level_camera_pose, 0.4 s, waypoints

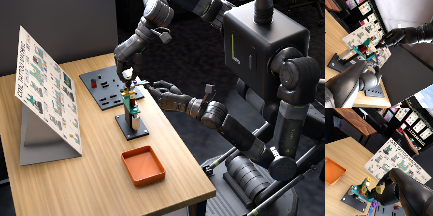R -105 749 1102, -3 100 -2, -92 -3 -39, 5, tips 15 33 124, 15 62 125, 7 44 64, -10 41 57, -22 41 51. L -5 822 1184, -42 -13 90, 90 1 43, 0, tips 33 -78 95, 28 -110 121, 6 -40 64, -10 -38 59, -22 -38 54. Base. Camera 1798, 0 62 78, 100 0 0
R474687526497600498408497461005t500500500i500500500m500500500r500500500l500500500 L499706546458487590590501543000t500500500i500500500m500500500r500500500l500500500 B500500500

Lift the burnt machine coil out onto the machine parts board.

R463683543498600499408497461000t501509498i501492498m499501499r499501499 Lt500500501r500501500
